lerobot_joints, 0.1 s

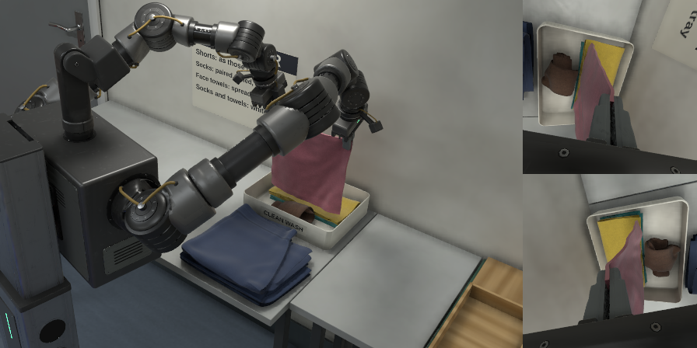R joints 123 16 -128 64 -56 34 41, 714 -211 1042, 31 18 -93, -92 -21 -34, 3. L joints 125 -5 -117 64 -68 25 84, 657 14 1051, 35 -3 -93, 92 21 34, 3. Torso joints 624. Base. Camera -455 -1089 1847, 59 61 -54, 74 -67 5
{"right_j1.pos": 123.3, "right_j2.pos": 16.5, "right_j3.pos": -127.6, "right_j4.pos": 63.7, "right_j5.pos": -56.4, "right_j6.pos": 33.9, "right_j7.pos": 40.6, "right_grip.pos": 3, "left_j1.pos": 124.6, "left_j2.pos": -5.4, "left_j3.pos": -117.0, "left_j4.pos": 64.2, "left_j5.pos": -68.2, "left_j6.pos": 25.1, "left_j7.pos": 83.7, "left_grip.pos": 2, "t1.pos": 624.2, "forward.pos": 0.0, "left.pos": 0.0, "turn_left.pos": 0.0}

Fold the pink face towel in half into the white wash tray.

{"right_j1.pos": 122.8, "right_j2.pos": 16.6, "right_j3.pos": -127.8, "right_j4.pos": 64.6, "right_j5.pos": -56.2, "right_j6.pos": 32.5, "right_j7.pos": 40.4, "right_grip.pos": 0, "left_j1.pos": 123.9, "left_j2.pos": -6.9, "left_j3.pos": -117.9, "left_j4.pos": 63.4, "left_j5.pos": -69.1, "left_j6.pos": 24.8, "left_j7.pos": 84.3, "left_grip.pos": 0, "t1.pos": 624.3, "forward.pos": 0.0, "left.pos": 0.0, "turn_left.pos": 0.0}
